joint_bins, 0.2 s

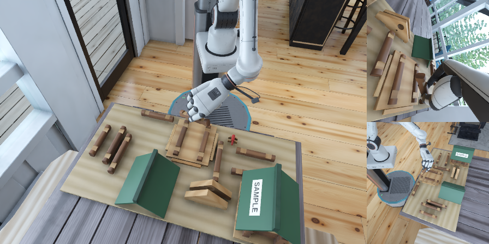R joints 3 19 118 -85 63 70, 537 -208 121, -32 -37 -87, 64 -76 9, 7, tips 21 47 176, 22 84 178, 9 64 89, -14 61 79, -31 59 72. Torso joints 473. Base. Camera 1177 -322 872, -63 7 -77, 10 99 0

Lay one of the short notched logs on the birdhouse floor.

122 131 134 111 127 122 0 128 128 128 128 128 128 128 128 128 128 128 128 128 128 128 128 128 128 128
